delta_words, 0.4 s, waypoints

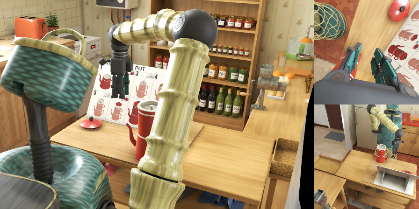R -131 486 1280, 1 100 -1, 25 1 97, 37. Base. Camera 731, 1 39 92, 100 -4 0

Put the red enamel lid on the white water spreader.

R left 99 down 61 away 98 tipaway 0 open 9 B500500500
